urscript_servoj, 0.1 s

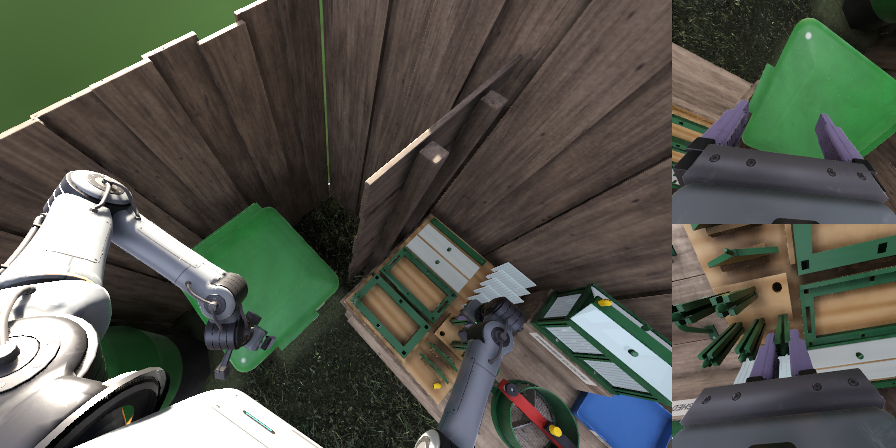R joints 6 0 10 77 8 -83 1, 452 -318 133, 0 0 -100, 32 95 0, 19. L joints 51 57 -120 136 -49 -58 152, 110 230 235, 0 0 -100, 0 100 0, 94. Torso joints 759. Base. Camera 212 28 1019, 35 19 -92, 48 -88 0
servoj([0.1023, -0.0038, 0.1692, 1.3438, 0.1434, -1.4450, 0.0118]) # right
rq_move(203) # right
servoj([0.8929, 0.9961, -2.1024, 2.3685, -0.8587, -1.0075, 2.6527]) # left
rq_move(0) # left
set_torso([0.759])
set_base([0.000, 0.000, 0.0000])

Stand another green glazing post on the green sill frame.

servoj([0.0958, 0.0154, 0.1768, 1.3498, -0.0041, -1.4493, 0.1490]) # right
rq_move(255) # right
servoj([0.8932, 0.9972, -2.1026, 2.3684, -0.8577, -1.0071, 2.6510]) # left
